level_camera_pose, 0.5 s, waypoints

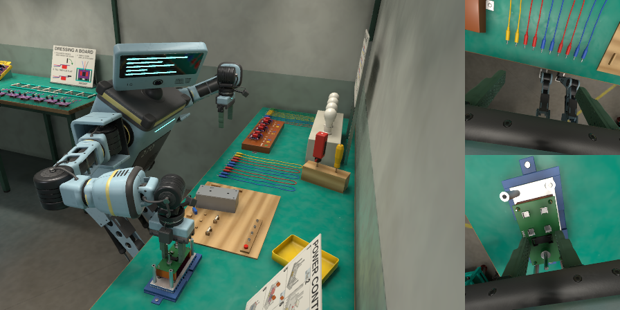R -138 663 725, 0 100 0, 95 0 -31, 40. L -10 521 1444, 1 100 0, -31 1 -95, 110. Base. Camera 732, 2 43 90, 100 -4 0
R465666431500600500595500469040 L498630611501600500469501405110 B500500500

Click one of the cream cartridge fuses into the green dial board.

R466660433500600498595499468040
